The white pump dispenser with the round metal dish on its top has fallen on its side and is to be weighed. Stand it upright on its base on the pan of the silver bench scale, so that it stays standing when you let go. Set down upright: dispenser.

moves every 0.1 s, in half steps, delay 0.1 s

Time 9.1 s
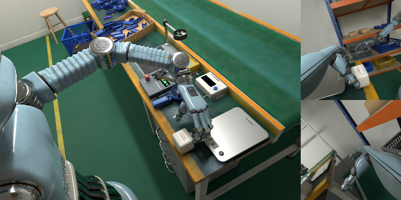C547 R509670263509522597599504490108t516523626i525655627m507655627r489656622l472656603e412625189 L508649343464589472455509589099t516469629i525354627m506354627r489353622l472350607e440597403

L486554493493500514500t500494501i500504501m500501500
L487542495t500497499i500505500m500505500r500504500l500504499
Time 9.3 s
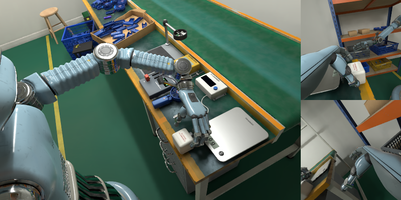C547 R509670263509522597599504490108t516523626i525655627m507655627r489656622l472656603e412625189 L506655342456585469454509589096t516467628i525355627m506355627r489355622l472352607e441602400

L489528496r500503500
L492518497t500498498
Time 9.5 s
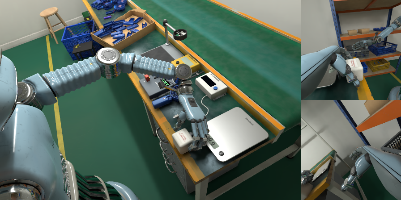C547 R509670263509522597599504490108t516523626i525655627m507655627r489656622l472656603e412625189 L504660342455583468454509588091t516465629i525358628m506356627r489357622l472355607e441605399

L497508499
Lt500501499i500501500
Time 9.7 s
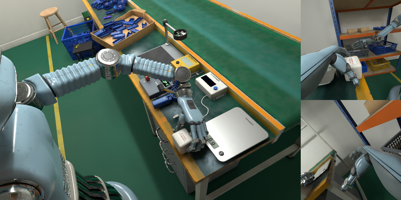C547 R509670263509522597599504490108t516523626i525655627m507655627r489656622l472656603e412625189 L504662341455583468454509588088t516464627i525360627m506359627r489359622l472357606e441606400

Lt500499500i500499500
Lt500494501i500506500m500506500r500506500l500507500
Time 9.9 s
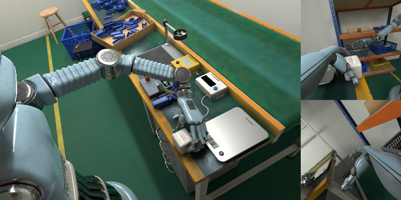C547 R509670263509522597599504490108t516523626i525655627m507655627r489656622l472656603e412625189 L504662341455583468454509588087t516464627i525361627m506360627r489359622l472356606e441606400

Lt500488501i500512500m500512500r500512500l500513500
Lt500488501i500512500m500512500r500512500l500512500
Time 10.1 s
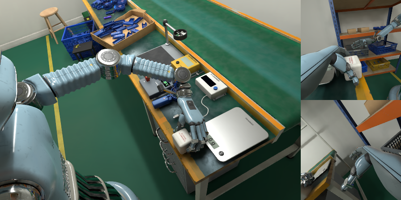C547 R509670263509522597599504490108t516523626i525655627m507655627r489656622l472656603e412625189 L504662341455583468454509588084t516462627i525361627m506361627r489360622l472359606e441606400

Lt500490500i500499500m500501500r500505500l500505500
Lt500498501i500502501m500499500r500501500
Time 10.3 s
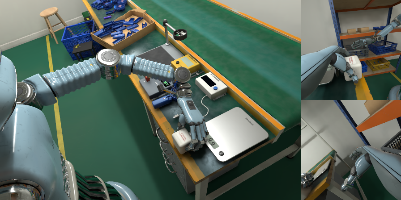C547 R509670263509522597599504490108t516523626i525655627m507655627r489656622l472656603e412625189 L503662341455583468454509588071t516456628i525368627m506368627r489368622l472370606e441606400

Lt500494501i500506501m500502500r500502500l500499500
Lt500491501i499511501m500506500
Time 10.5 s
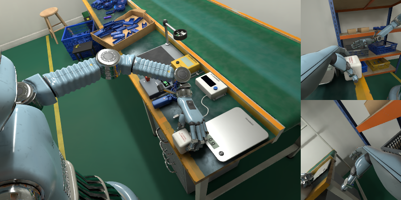C547 R509670263509522597599504490108t516523626i525655627m507655627r489656622l472656603e412625189 L503662341455583468454509588072t517455628i525367628m506366627r489367622l472369606e441606400

hold
Lt500490500i499510500m500505500l500501500
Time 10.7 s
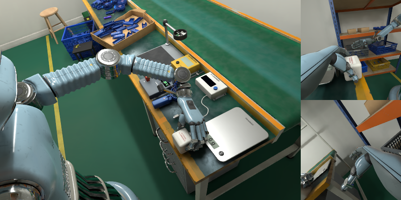C547 R509670263509522597599504490108t516523626i525655627m507655627r489656622l472656603e412625189 L504662341455583468454509588069t517454629i525368628m506368628r489367622l472369606e441606400

hold
hold
L502486499502500499500
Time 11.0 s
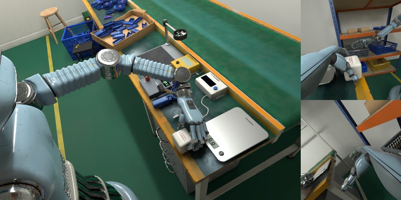C547 R509670263509522597599504490108t516523626i525655627m507655627r489656622l472656603e412625189 L504662342455583468454509588069t517454628i524368628m506368628r489367622l472370606e441606400

L504470500503500497500
L511458500506500484500
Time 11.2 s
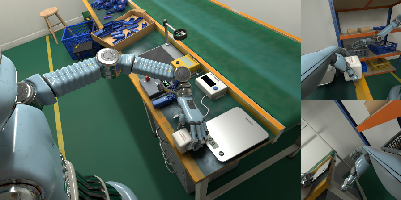C547 R509670263509522597599504490108t516523626i525655627m507655627r489656622l472656603e412625189 L504661341455584469454508588069t516454628i524368628m506368628r489367622l472370606e441606400

L514458502512500473500
L519462503514500467500
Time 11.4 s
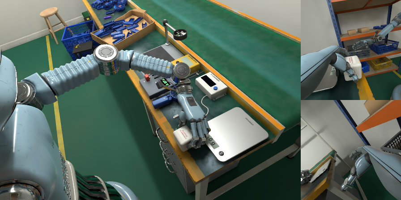C547 R509670263509522597599504490108t516523626i525655627m507655627r489656622l472656603e412625189 L506657341462588471455509589069t516454628i524368628m506368628r489367622l472370606e440602401

L525466502516500467500
L530470504516500467500
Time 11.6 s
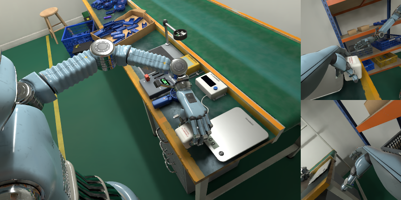C547 R509670263509522597599504490108t516523626i525655627m507655627r489656622l472656603e412625189 L508653342473593477456510589069t516454628i524368628m506368628r489367622l472370606e438598404

R499498498 L533472505513500466500
L537476503513500466500
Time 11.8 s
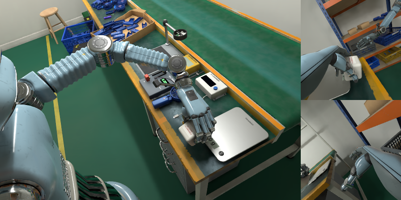C547 R509670263509522597599504490108t516523626i525655627m507655627r489656622l472656603e412625189 L513650343485597483457510590069t516454628i524368628m506368628r489367622l472370606e437594405

L539480504514500467500
R500500500 L542482505514500467500
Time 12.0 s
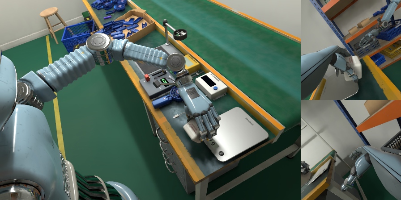C547 R509670263509522597599504490108t516523626i525655627m507655627r489656622l472656603e412625189 L516649343495599486458510590069t516454628i524368628m506368628r489367622l472370606e437592405

L542486505514500467500
L543490507516500467500
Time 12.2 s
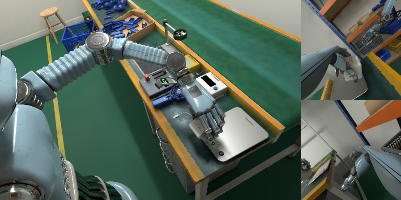C547 R509670263509522597599504490108t516523626i525655627m507655627r489656622l472656603e412625189 L523647344510599493460510591069t516454628i524368628m506368628r489367622l472370606e437591405

L544492506516500467500
L544494506514500467500
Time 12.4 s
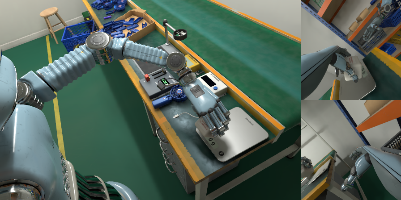C547 R509670263509522597599504490108t516523626i525655627m507655627r489656622l472656603e412625189 L528646345522598499461510592069t516454628i524368628m506368628r489367622l472370606e438591405

L544498506513500466500
L542502505515500465500
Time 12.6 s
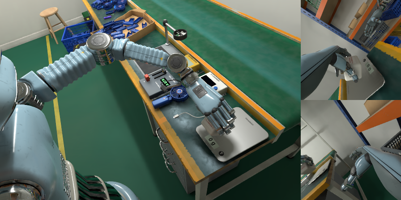C547 R509670263509522597599504490108t516523626i525655627m507655627r489656622l472656603e412625189 L534645346534594504462510592069t516454628i524368628m506368628r489367622l472370606e438591404

L539504504516500467500
L537506503514500467500
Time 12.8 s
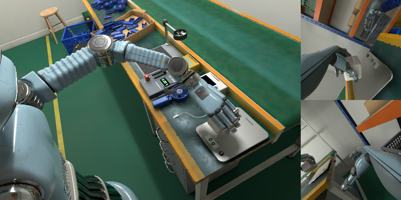C547 R509670263509522597599504490108t516523626i525655627m507655627r489656622l472656603e412625189 L538646347543590508463509593069t516454628i524368628m506368628r489367622l472370606e439593403

L535510504514500467500
L530514504516500467500
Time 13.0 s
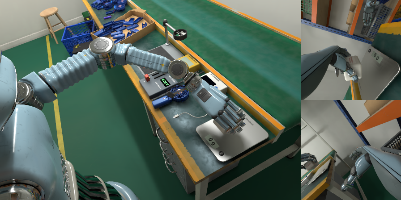C547 R509670263509522597599504490108t516523626i525655627m507655627r489656622l472656603e412625189 L544646348556582514465509593069t517454628i524368628m506368628r489367622l472370606e439595403

L526516504516500467500
L521518504513500466500
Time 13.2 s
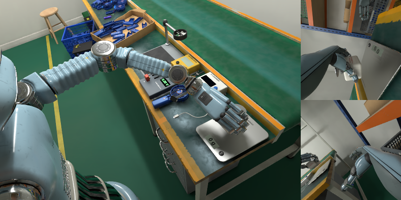C547 R509670263509522597599504490108t516523626i525655627m507655627r489656622l472656603e412625189 L548648348566573519466507594069t517454628i524368628m506368628r489367622l472370606e440599402

L516522502514500467500
L512522501511500475500
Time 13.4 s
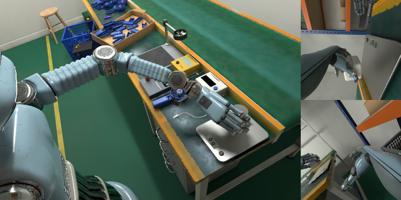C547 R509670263509522597599504490108t516523626i525655627m507655627r489656622l472656603e412625189 L551650349575563522467507594069t517454628i524368628m506368628r489367622l472370606e439604402

L507520501506500484500
L501514502
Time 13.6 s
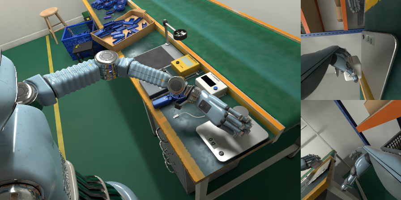C547 R509670263509522597599504490108t516523626i525655627m507655627r489656622l472656603e412625189 L552651349579557524467506594069t517454628i524368628m506368628r489367622l472370606e438609402

Lt499490500r500503501
hold
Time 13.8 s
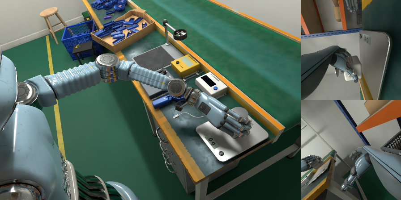C547 R509670263509522597599504490108t516523626i525655627m507655627r489656622l472656603e412625189 L552653349580554524467506594069t517454628i524368628m506368628r489367622l472370606e438612401

L500498500500500500500
L500498500
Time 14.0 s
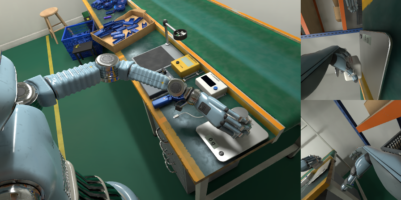C547 R509670263509522597599504490108t516523626i525655627m507655627r489656622l472656603e412625189 L552653349580554524467506594069t516454628i524368628m506368628r489367623l472370606e438612401

hold
hold
hold
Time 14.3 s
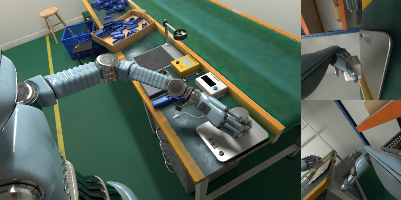C547 R509670263509522597599504490108t516523626i525655627m507655627r489656622l472656603e412625189 L552653349580554524467506594069t516454628i524368628m506368628r489367623l472370606e438612401

L498496501
hold
hold
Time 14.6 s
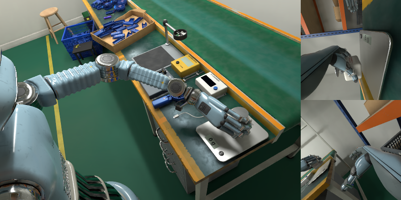C547 R509670263509522597599504490108t516523626i525655627m507655627r489656622l472656603e412625189 L552653349580554525467506594069t516454628i524368628m506368628r489367623l472370606e438612401

L497498499
hold
L498506501
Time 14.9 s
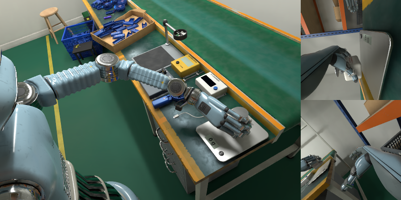C547 R509670263509522597599504490108t516523626i525655627m507655627r489656622l472656603e412625189 L552653349580554524467506594069t516454628i524368628m506368628r489367623l472370606e438611402

L500518500
L500526500
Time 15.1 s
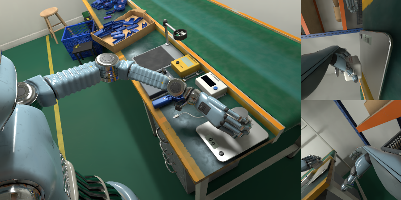C547 R509670263509522597599504490108t516523626i525655627m507655627r489656622l472656603e412625189 L552653349580554525467506594069t516454628i524368628m506368628r489367623l472370606e438612402

L498524501
L497518499
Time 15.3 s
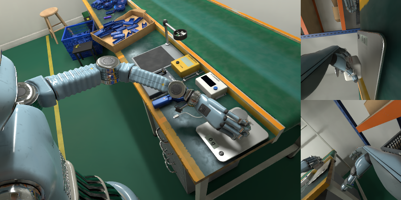C547 R509670263509522597599504490108t516523626i525655627m507655627r489656622l472656603e412625189 L552656349580554524467506594069t516454628i524368628m506368628r489367623l472370606e438615401

L499512498
L500508500
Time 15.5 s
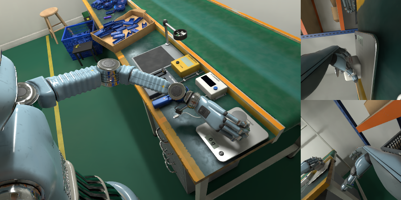C547 R509670263509522597599504490108t516523626i525655627m507655627r489656622l472656603e412625189 L552659349580554524467506594069t516454628i524368628m506368628r489367623l472370606e437617400

hold
hold
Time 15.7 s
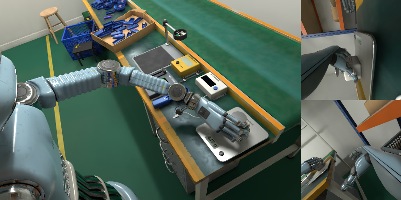C547 R509670263509522597599504490108t516523626i525655627m507655627r489656622l472656603e412625189 L552659349581554524467506594069t516453628i524368628m506368628r488367623l472370606e437618400

Lt500493501i500507500m500504500r500502500
Lt500498500i500502500m500501500r500501500
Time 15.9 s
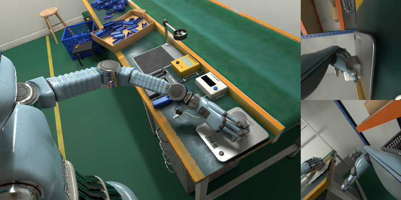C547 R509670263509522597599504490108t516523626i525655627m507655627r489656622l472656603e412625189 L552659349581554524467506594069t516453628i524368628m506368628r488367623l472370606e437618400

Lt500501500i500499500m500499500r500499500l500499500
Lt500504499i500497500m500497500r500497500l500496500
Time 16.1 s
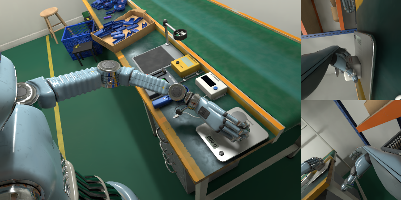C547 R509670263509522597599504490108t516523626i525655627m507655627r489656622l472656603e412625189 L552659349581554524467506594070t516454628i524368628m506367628r488367623l472370606e437618400

Lt500505500i500495500m500495500r500495500l500495500
Lt501507499i500493500m500493500r500493500l501492501
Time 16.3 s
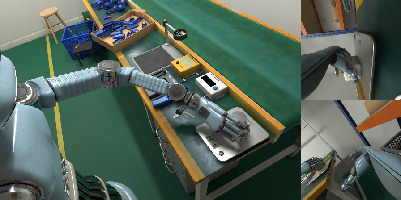C547 R509670263509522597599504490108t516523626i525655627m507655627r489656622l472656603e412625189 L552659349580554524467506594073t515456628i524366628m506366628r488365623l472368606e437618400

Li500496500m500496500r500496500
Lt500503499
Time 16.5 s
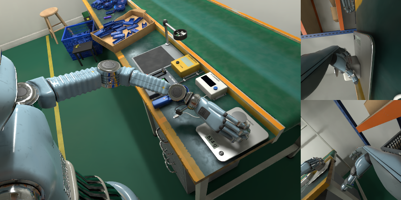C547 R509670263509522597599504490108t516523626i525655627m507655627r489656622l472656603e412625189 L552660349580554524467506594079t516458628i524363628m506363628r488363623l472365606e437618400

L497498499t500506500i501494500m500494500r500494500l500490499
L489492496t500509501i501488499m500488499r500490499l498483495
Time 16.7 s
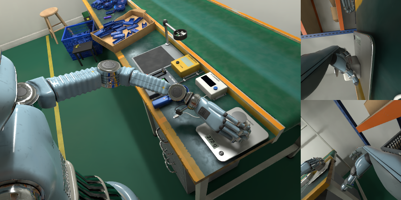C547 R509670263509522597599504490108t516523626i525655627m507655627r489656622l472656603e412625189 L552660349580554524467506594085t516462627i524360628m506360628r488360623l473360607e437618400

L481482491t500511500r500490499l500490499
L467474486t500509499r500493500
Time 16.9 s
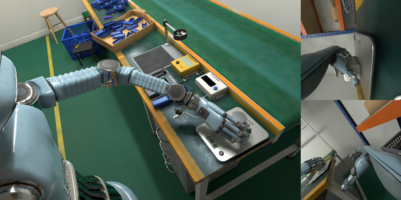C547 R509670263509522597599504490108t516523626i525655627m507655627r489656622l472656603e412625189 L551659349580554525467506594096t516466628i525354628m506354628r488354623l472349605e437617400

L459464481m500498500
L451452478l500499500
